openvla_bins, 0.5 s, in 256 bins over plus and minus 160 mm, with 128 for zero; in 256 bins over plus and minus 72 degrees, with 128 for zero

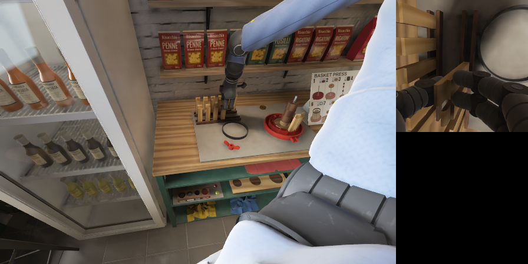R 151 -143 895, -3 53 85, 14 84 -52, 7, tips 0 -32 177, 15 -3 168, -15 -3 168. Base. Camera 639, 0 -73 -68

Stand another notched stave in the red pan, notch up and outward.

190 90 100 128 120 120 0 128 124 130 128 127 127 128 127 127 128 128 128
